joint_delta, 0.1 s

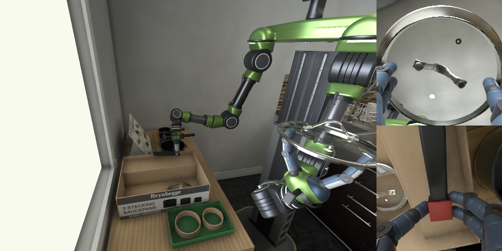R joints 22 13 89 39 -99 99, 531 -332 170, -3 -1 -100, -40 -92 3, 24, tips 0 -19 144, 12 21 146, -12 21 146. L joints 10 10 87 -140 -84 85, 514 369 590, 0 0 100, -17 99 0, 122, tips 0 72 147, 12 -67 149, -12 -68 149. Torso joints 782. Base. Camera 923 515 768, -44 -80 -40, -88 47 3

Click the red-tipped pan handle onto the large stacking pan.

R501485566453445370485t500525488i500478491m500477491 L500500503500502499504t500527484i500477489m500477489 B500500500
